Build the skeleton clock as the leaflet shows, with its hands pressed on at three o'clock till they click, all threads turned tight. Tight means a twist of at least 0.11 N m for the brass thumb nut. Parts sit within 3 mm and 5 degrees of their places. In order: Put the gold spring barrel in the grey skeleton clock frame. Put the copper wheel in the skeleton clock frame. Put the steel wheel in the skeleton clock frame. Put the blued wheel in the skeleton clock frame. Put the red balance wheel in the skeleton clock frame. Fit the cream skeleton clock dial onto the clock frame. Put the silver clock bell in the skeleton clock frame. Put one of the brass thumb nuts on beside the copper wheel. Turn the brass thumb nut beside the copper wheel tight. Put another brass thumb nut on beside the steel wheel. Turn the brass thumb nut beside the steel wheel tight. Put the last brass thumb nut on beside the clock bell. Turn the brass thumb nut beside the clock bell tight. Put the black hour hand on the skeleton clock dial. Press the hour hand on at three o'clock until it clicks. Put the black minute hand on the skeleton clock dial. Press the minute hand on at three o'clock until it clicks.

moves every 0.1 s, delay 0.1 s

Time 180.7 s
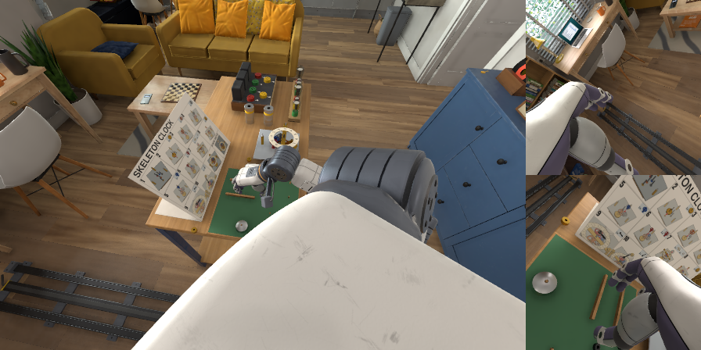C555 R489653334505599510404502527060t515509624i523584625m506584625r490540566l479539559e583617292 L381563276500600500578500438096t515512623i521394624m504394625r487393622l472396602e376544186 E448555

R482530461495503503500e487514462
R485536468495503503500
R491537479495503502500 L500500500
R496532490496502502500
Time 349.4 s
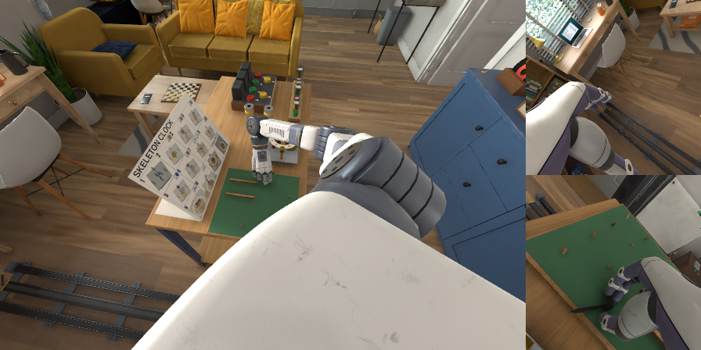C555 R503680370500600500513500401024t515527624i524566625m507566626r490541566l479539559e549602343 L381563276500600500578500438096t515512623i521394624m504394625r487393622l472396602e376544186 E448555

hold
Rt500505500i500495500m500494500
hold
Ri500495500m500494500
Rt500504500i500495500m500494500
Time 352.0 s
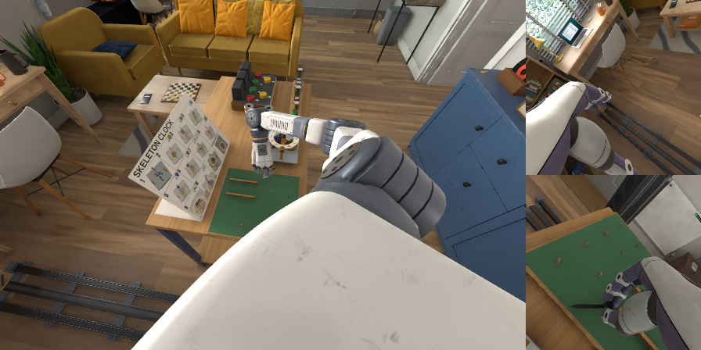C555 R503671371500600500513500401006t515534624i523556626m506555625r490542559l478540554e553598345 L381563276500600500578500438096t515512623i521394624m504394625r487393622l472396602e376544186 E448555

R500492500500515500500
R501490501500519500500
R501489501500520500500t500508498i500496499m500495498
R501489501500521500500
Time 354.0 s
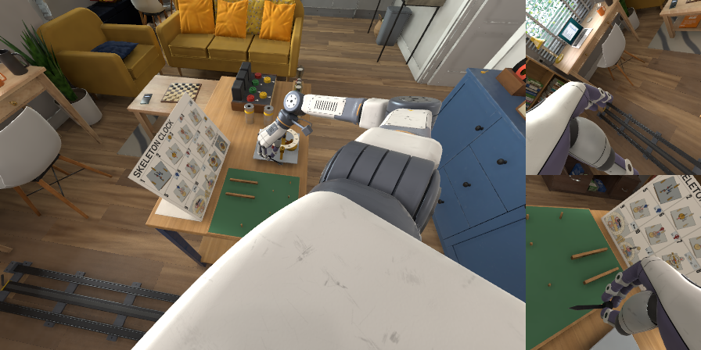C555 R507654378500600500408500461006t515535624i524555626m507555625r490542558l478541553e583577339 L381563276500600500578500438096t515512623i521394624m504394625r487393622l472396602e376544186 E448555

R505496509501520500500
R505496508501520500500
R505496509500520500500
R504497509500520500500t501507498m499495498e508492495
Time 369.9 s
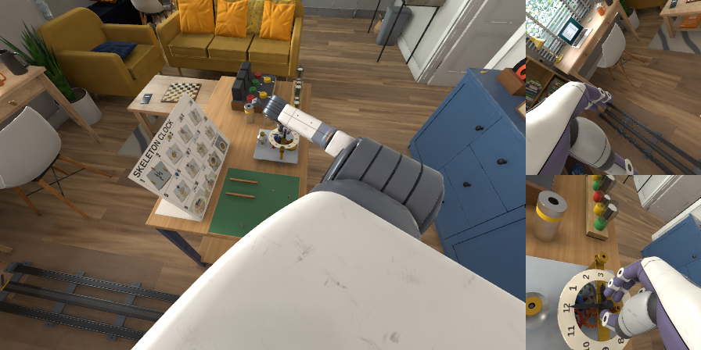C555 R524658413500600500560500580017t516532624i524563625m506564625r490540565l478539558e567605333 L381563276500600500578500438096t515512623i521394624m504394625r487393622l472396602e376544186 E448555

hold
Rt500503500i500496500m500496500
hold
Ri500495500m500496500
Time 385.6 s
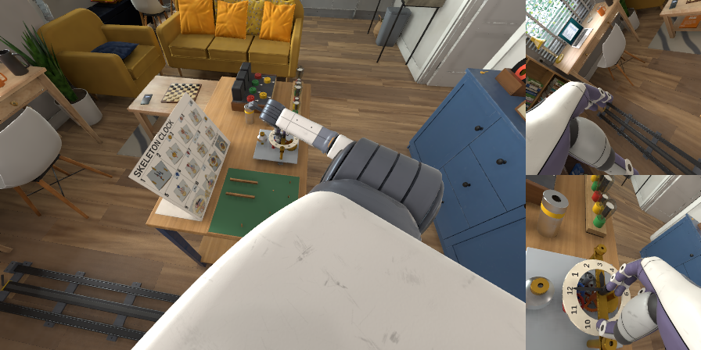C555 R521656407500600503561498580042t515518625i524575625m506575625r490540566l479539560e569606331 L381563276500600500578500438096t515512623i521394624m504394625r487393622l472396602e376544187 E448555

R499520498i500500501
R500520498
R500520499
R501520500
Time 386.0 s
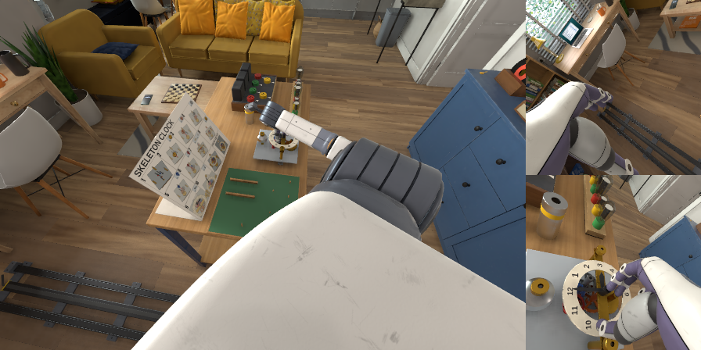C555 R521656408500600505561496579042t515518625i523575624m506575625r490540566l479539560e568607332 L381563276500600500578500438096t515512623i521394624m504394625r487393622l472396602e376545188 E448555

Ri501501502
Ri501502502
R499520497i501503502
R498520496i502504502
R497520495i502504502
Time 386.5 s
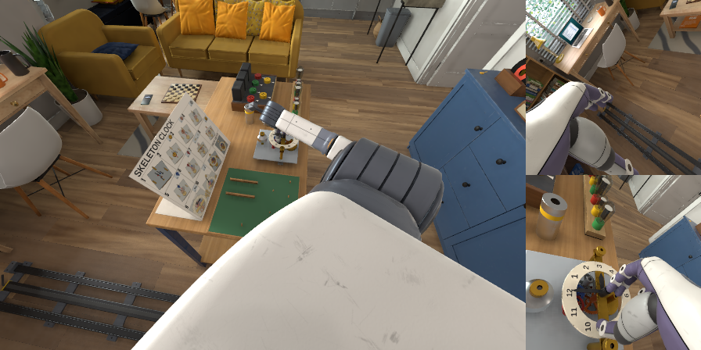C555 R521656409500600505561496579041t515518625i523573625m506575625r490540566l479539560e568607332 L381563276500600500578500438096t515512623i521394624m504394625r487393622l472396602e376545188 E448555

R498520495i502504502
R498520496
R499521498
R500521500i501500500
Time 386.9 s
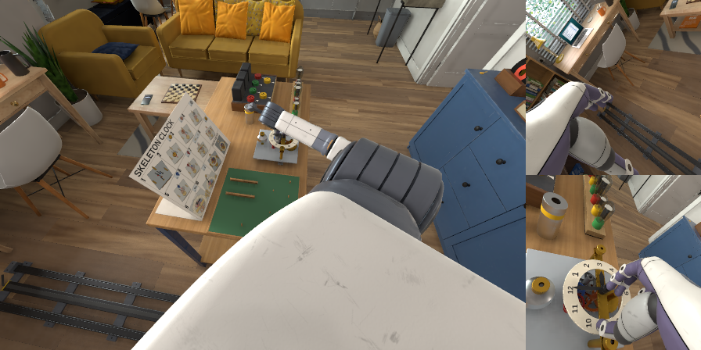C555 R520656408501600505561495579043t515518625i524577626m506575625r490540566l479539560e568607332 L381563276500600500578500438096t515512623i521394624m504394625r487393622l472396602e376545188 E448555

R500521501
Ri501500500
R499520500i501500501
R498520500
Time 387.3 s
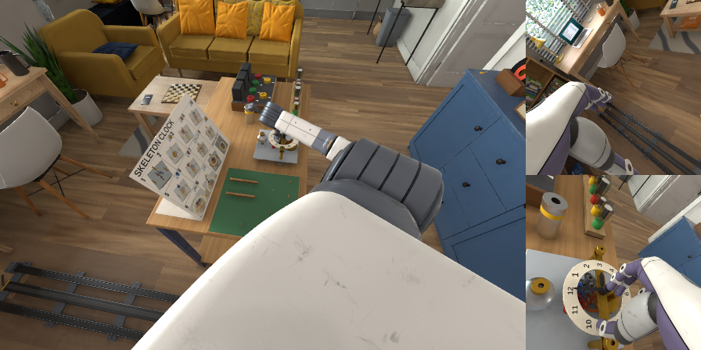C555 R521656408501600505561495579042t515518625i523576625m506575625r490540566l479539560e568607332 L381563276500600500578500438096t515512623i521394624m504394625r487393622l472396602e376545188 E448555

R499520499
Ri502501502
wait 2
R499517498
R499514499i502501501e501499501
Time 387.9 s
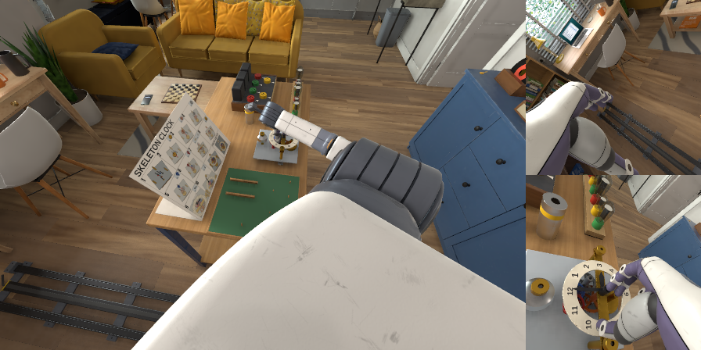C555 R521656408501600505561495579042t515518625i523575626m506575625r490540566l479539560e568607332 L381563276500600500578500438096t515512623i521394624m504394625r487393622l472396602e376545188 E448555

R499511499
R499508499
R499505499
R499502500
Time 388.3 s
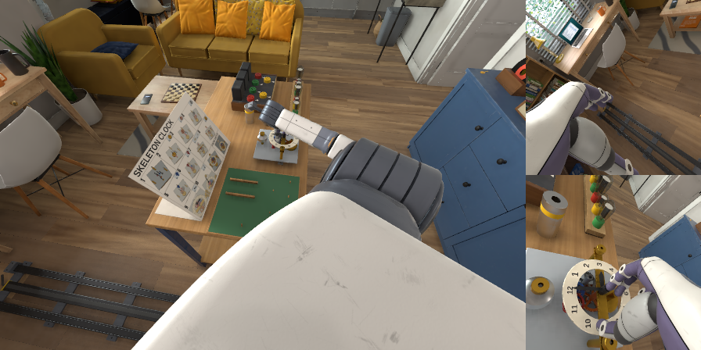C555 R521655407501600503561497579042t515518625i524576626m506575625r490540566l479539560e569606331 L381562276500600500578500438096t515512623i521394624m504394625r487393622l472396602e376544187 E448555

R499500500i501499500
R499499500
R500499500
Ri499499499
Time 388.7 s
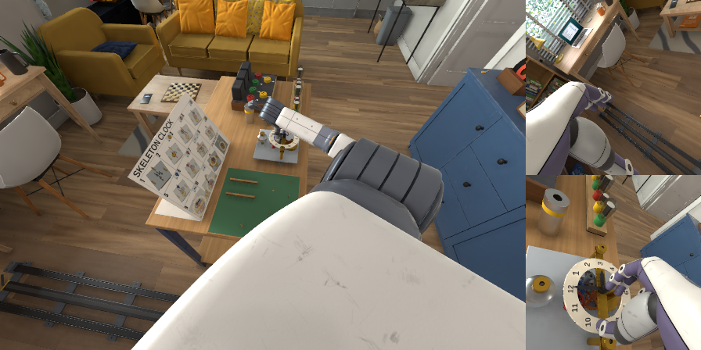C555 R521655406500600501560500580042t515518625i525576626m506575625r490540566l479539560e569605331 L381562276500600500578500438096t515512623i521394624m504394625r487393622l472396602e376544186 E448555

hold
hold
R500500500
R501500504t500506500i499489500m500489500
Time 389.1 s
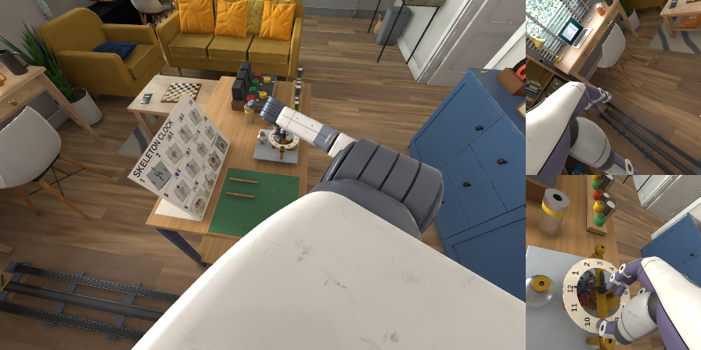C555 R521654406500600500560500580042t515518625i524575625m506575625r490540566l479539560e569605331 L381562276500600500578500438096t515512623i521394624m504394625r487393622l472396602e376544186 E448555

R504500510
R507501516t500506500i500494500m500495500
R508501518t500505500i500498500m500497500
R506503515t500503500m500499500
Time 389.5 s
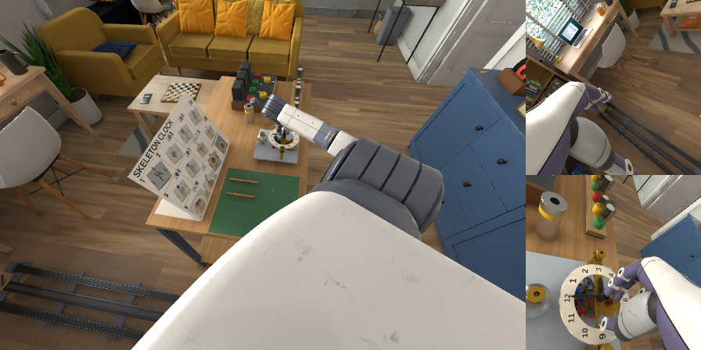C555 R523655410500600500560500580026t515525625i524565625m506566625r490540566l479539560e569604332 L381562276500600500578500438096t515512623i521394624m504394625r487393622l472396602e376544186 E448555

R503507508t500504498i500497499m500497499r500500499l500500499
R500509502t500501500i500499500m500499500r499500500l500501500
R500507499t499502500l500500501
R500504499r500500501l500500501
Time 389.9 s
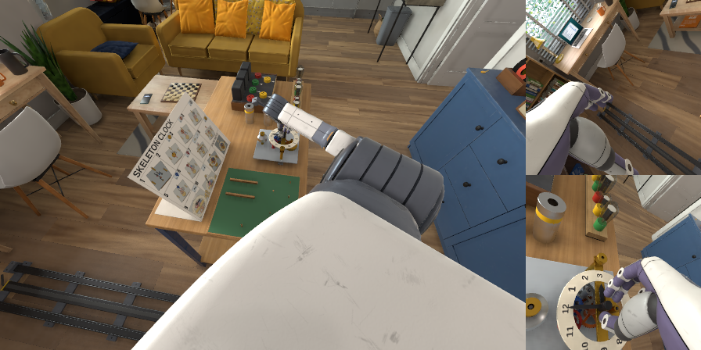C555 R524657413500600500560500580021t515528624i524564625m506564625r490540566l479539559e567605333 L381562276500600500578500438096t515512623i521394624m504394625r487393622l472396602e376544186 E448555

hold
hold
hold
Rt500505500i500495500m500495500
hold
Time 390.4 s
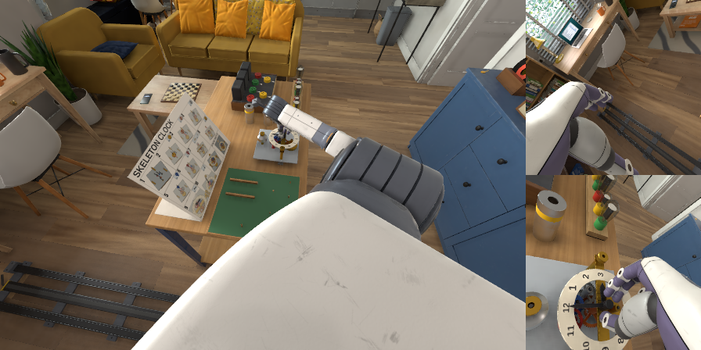C555 R524658413500600500560500580019t515530624i524564626m506564625r490540566l479539560e567605333 L381562276500600500578500438096t515512623i521394624m504394625r487393622l472396602e376544186 E448555

Rt500505500i500494500m500495500
Rt500505500i500494500m500495500
Rt500505500i500494500m500495500
Rt500499500i500499500m500494500
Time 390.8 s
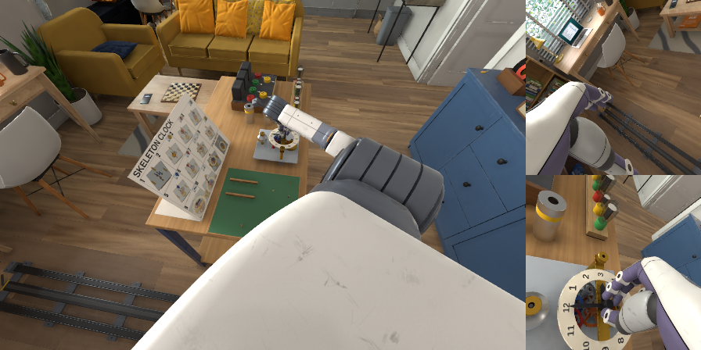C555 R524658413500600500560500580008t515535625i524558626m507557626r490540566l479539560e567605333 L381562276500600500578500438096t515512623i521394624m504394625r487393622l472396602e376544186 E448555

Rt501505498i499496498m500498498r500500499l500500499
Rt501506498m500499498r500500497l500500497
hold
R500499500r500500497l501500497
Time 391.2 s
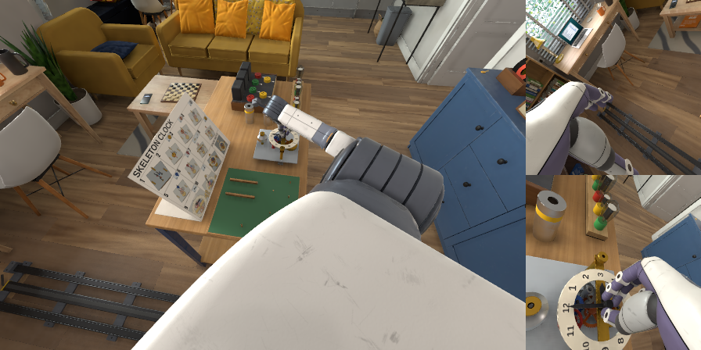C555 R524658413500600500560500580007t515535625i524557626m507557625r490540564l478539558e567605333 L381562276500600500578500438096t515512623i521394624m504394625r487393622l472396602e376544186 E448555

R500497500l501501498
R500496500r500501498
hold
hold
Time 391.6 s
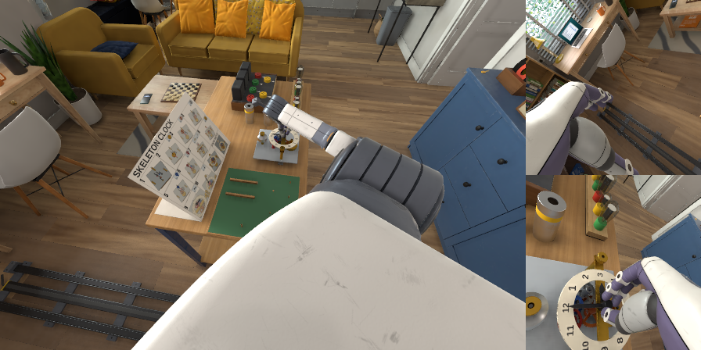C555 R524657413500600500560500580007t515535625i524557626m507557625r490540562l479540556e567605332 L381562276500600500578500438096t515512623i521394624m504394625r487393622l472396602e376544186 E448555

hold
R500500500
R500502500
R500502500
hold
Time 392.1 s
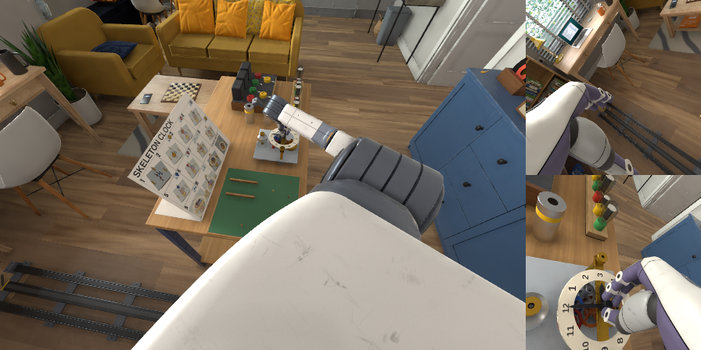C555 R524657413500600500560500580006t515536625i524557626m507557625r490541562l479540556e567605333 L381562276500600500578500438096t515512623i521394624m504394625r487393622l472396602e376544186 E448555

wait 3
R500502500
hold
hold
Rt500504499i499497499m500499500
Rt500501500i500499500m500499500
Rt500499500i500501500m500501500
Rt500497500i500503500m500504500
Rt500495500i500505500m500506500
Rt500484499i501518499m500518500r500500502l500500502
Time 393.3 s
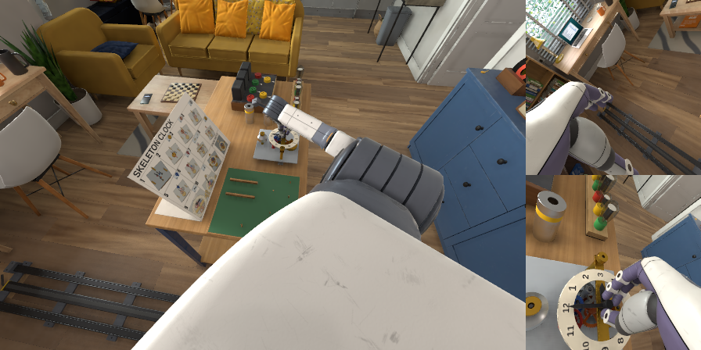C555 R524658413500600500560500580011t515533625i524559626m507559625r490541562l479540556e567605333 L381563276500600500578500438096t515512623i521394624m504394625r487393622l472396602e376544186 E448555

Ri500516499
Rt500490500i499511500r500500502
Ri499503500r500500502l500500502
hold
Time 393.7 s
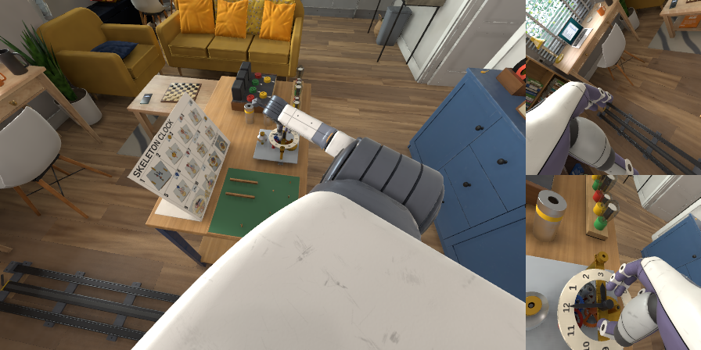C555 R524658413500600500560500580043t515518624i524576625m507575625r490541564l479540558e567605333 L381562276500600500578500438096t515512623i521394624m504394625r487393622l472396602e376544186 E448555

Rr500500502l500499501
Rl500499501
R500498500
R500493500
R500489499
R498491493
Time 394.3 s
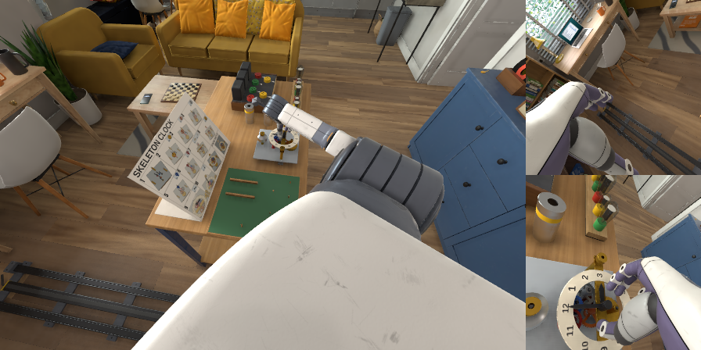C555 R524656413500600500560500580043t515518625i524575625m507576625r490541566l479539560e567605333 L381562276500600500578500438096t515512623i521394624m504394625r487393622l472396602e376544186 E448555

R496496487
R494499483e506500496
R494500483
R496500489
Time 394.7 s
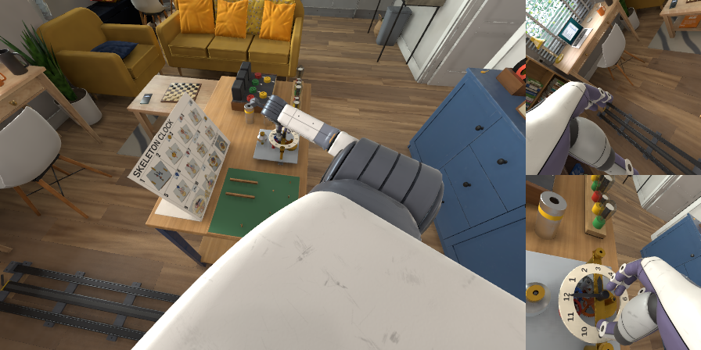C555 R522654408500600500560500580043t515518625i524575625m507576625r490541566l479539560e569605332 L381562276500600500578500438096t515512623i521394624m504394625r487393622l472396602e376544186 E448555

hold
hold
hold
hold
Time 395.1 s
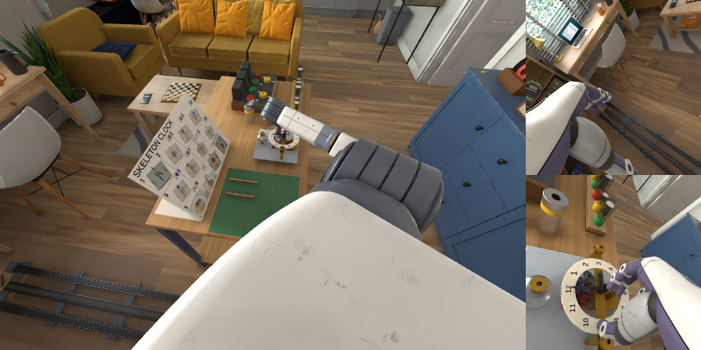C555 R521654406500600500560500580043t515518625i524575625m507576625r490541566l479539560e570605331 L381562276500600500578500438096t515512623i521394624m504394625r487393622l472396602e376544186 E448555

hold
R500499500
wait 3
R500500501
R501501501
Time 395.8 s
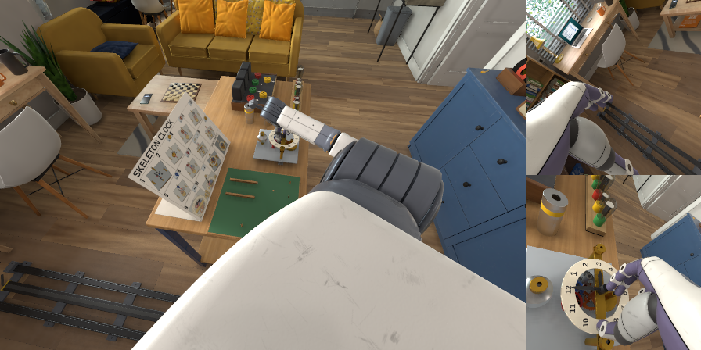C555 R521654406500600500560500580043t515518625i524575625m507576625r490541566l479539560e570605331 L381562276500600500578500438096t515512623i521394624m504394625r487393622l472396602e376544186 E448555

R501503501
R500505500
R499507499
R499509499
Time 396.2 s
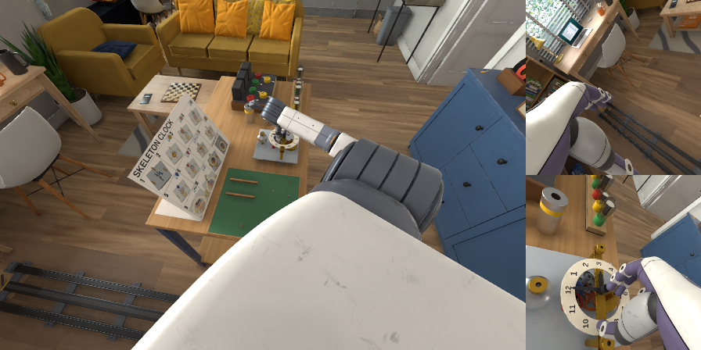C555 R522655406500600500560500580043t515518625i524575625m507576625r490541566l479539560e570605331 L381562276500600500578500438096t515512623i521394624m504394625r487393622l472396602e376544186 E448555

R499512498
R499515498i500500501
R498518498
R498520498
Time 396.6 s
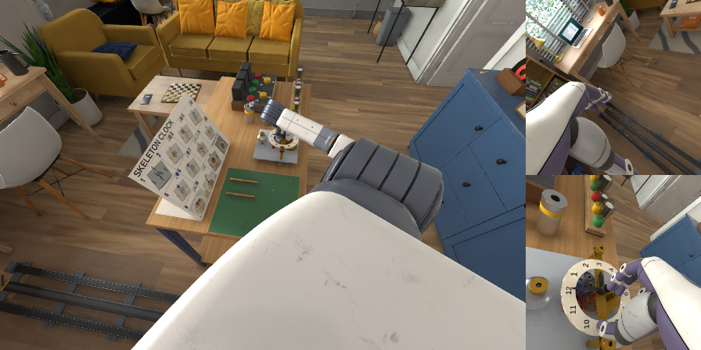C555 R521656407500600503561498580043t515518625i523575624m507576625r490541566l479539560e569606332 L381562276500600500578500438096t515512623i521394624m504394625r487393622l472396602e376544187 E448555

R499521498i501500502
R500521499
R500521500i502500502
R500521500
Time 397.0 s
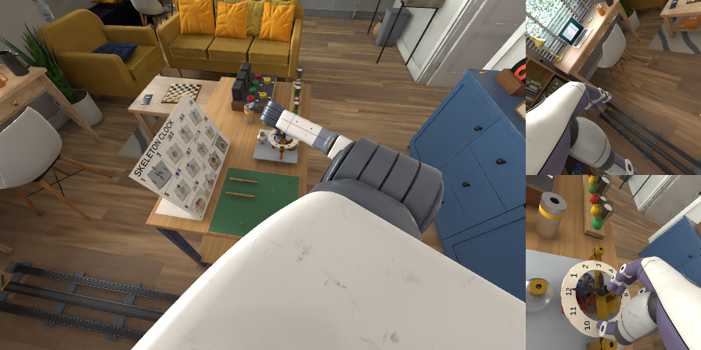C555 R521656408500600505561496579042t515518625i523574625m507576625r490541566l479539560e569606332 L381563276500600500578500438096t515512623i521394624m504394625r487393622l472396602e376545188 E448555

R499521498i502503502
R498521497
R497521496i502504502
R497521495i502504502
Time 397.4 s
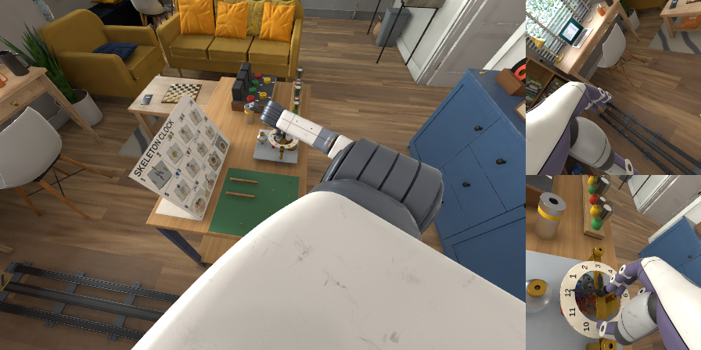C555 R522656409501600505561495579041t515518625i523573625m507576625r490541566l479539560e569606332 L381562276500600500578500438096t515512623i521394624m504394625r487393622l472396602e376545188 E448555

R497521495i503504501
hold
R498522499
R499521500
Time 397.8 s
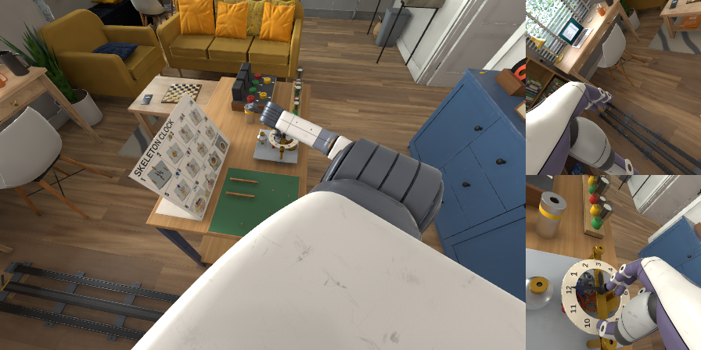C555 R521656408501600505561495579044t515518625i524577626m507576625r490541566l479539560e569606332 L381562276500600500578500438096t515512623i521394624m504394625r487393622l472396602e376544188 E448555

R500521500
Ri502500501
R500521499
R500521498
R499521499
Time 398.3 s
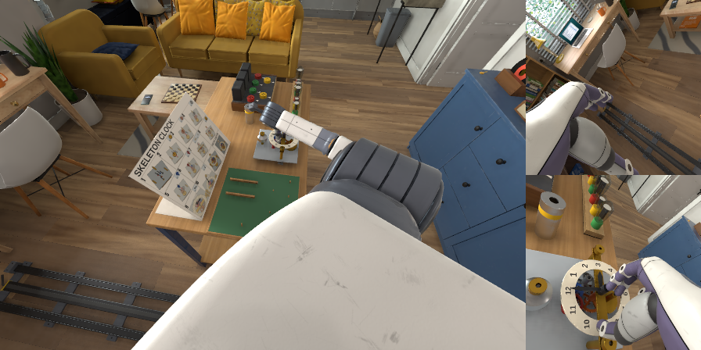C555 R522656408501600506561495579043t515518625i524576625m507576625r490541566l479539560e569606332 L381562276500600500578500438096t515512623i521394624m504394625r487393622l472396602e376544188 E448555

R498521499
R497521500
R497521500
hold
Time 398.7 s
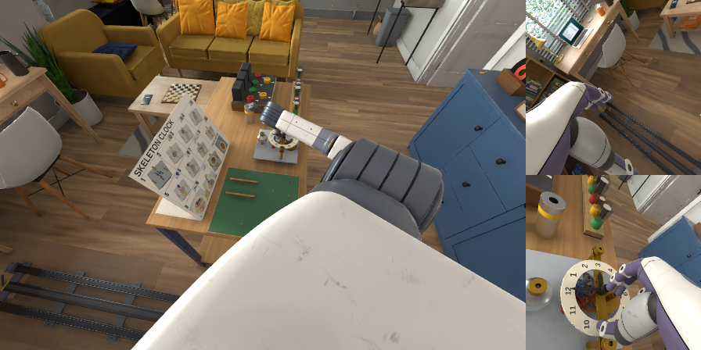C555 R521656408501600505561495579042t515518625i524575625m507576625r490541566l479539560e569606332 L381562276500600500578500438096t515512623i521394624m504394625r487393622l472396602e376544188 E448555

R498521499i502502501
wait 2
R498518499
R498514499i502502501
R498511499
R498508499
